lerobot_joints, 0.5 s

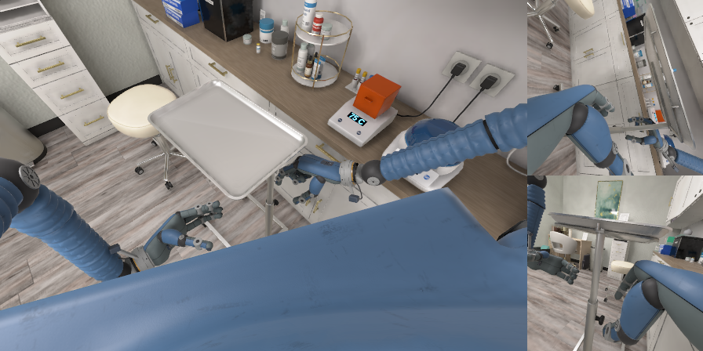R joints 68 60 52 99 -111 23 20, 507 -244 682, 4 52 -85, 81 48 33, 45, tips 26 26 198, 27 124 199, 11 70 119, -18 65 106. L joints 68 11 3 83 -78 87 98, 436 65 710, -20 -97 12, -90 23 38, 154, tips 26 17 196, 37 -167 199, 7 -168 200, -22 -169 194. Torso joints 318. Head -16 56. Camera 87 -22 1470, 54 -15 -83, -27 -96 0
{"right_j1.pos": 68.0, "right_j2.pos": 60.3, "right_j3.pos": 52.2, "right_j4.pos": 99.3, "right_j5.pos": -110.5, "right_j6.pos": 23.2, "right_j7.pos": 20.0, "right_grip.pos": 29, "right_thumb_x.pos": 26.5, "right_thumb_y.pos": 25.9, "right_thumb_z.pos": 198.2, "right_index_x.pos": 26.6, "right_index_y.pos": 123.6, "right_index_z.pos": 199.3, "right_middle_x.pos": 10.9, "right_middle_y.pos": 69.9, "right_middle_z.pos": 118.7, "right_ring_x.pos": -18.3, "right_ring_y.pos": 65.0, "right_ring_z.pos": 105.9, "left_j1.pos": 68.4, "left_j2.pos": 11.2, "left_j3.pos": 3.3, "left_j4.pos": 82.8, "left_j5.pos": -77.7, "left_j6.pos": 86.6, "left_j7.pos": 98.3, "left_grip.pos": 100, "left_thumb_x.pos": 26.4, "left_thumb_y.pos": 17.3, "left_thumb_z.pos": 196.4, "left_index_x.pos": 37.1, "left_index_y.pos": -167.0, "left_index_z.pos": 198.5, "left_middle_x.pos": 7.0, "left_middle_y.pos": -167.6, "left_middle_z.pos": 199.6, "left_ring_x.pos": -22.1, "left_ring_y.pos": -168.6, "left_ring_z.pos": 193.6, "t1.pos": 317.8, "pan.pos": -15.9, "tilt.pos": 55.6}

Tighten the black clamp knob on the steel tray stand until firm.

{"right_j1.pos": 68.8, "right_j2.pos": 60.0, "right_j3.pos": 51.0, "right_j4.pos": 99.0, "right_j5.pos": -111.8, "right_j6.pos": 24.2, "right_j7.pos": 22.0, "right_grip.pos": 29, "right_thumb_x.pos": 26.4, "right_thumb_y.pos": 25.7, "right_thumb_z.pos": 198.2, "right_index_x.pos": 26.5, "right_index_y.pos": 123.6, "right_index_z.pos": 199.2, "right_middle_x.pos": 10.9, "right_middle_y.pos": 70.0, "right_middle_z.pos": 119.2, "right_ring_x.pos": -18.3, "right_ring_y.pos": 65.1, "right_ring_z.pos": 106.4, "left_j1.pos": 68.5, "left_j2.pos": 11.2, "left_j3.pos": 3.3, "left_j4.pos": 82.9, "left_j5.pos": -77.6, "left_j6.pos": 86.5, "left_j7.pos": 98.2, "left_grip.pos": 100, "left_thumb_x.pos": 26.4, "left_thumb_y.pos": 17.3, "left_thumb_z.pos": 196.4, "left_index_x.pos": 37.1, "left_index_y.pos": -167.0, "left_index_z.pos": 198.5, "left_middle_x.pos": 7.0, "left_middle_y.pos": -167.6, "left_middle_z.pos": 199.6, "left_ring_x.pos": -22.1, "left_ring_y.pos": -168.6, "left_ring_z.pos": 193.6, "t1.pos": 317.8, "pan.pos": -16.0, "tilt.pos": 55.6}
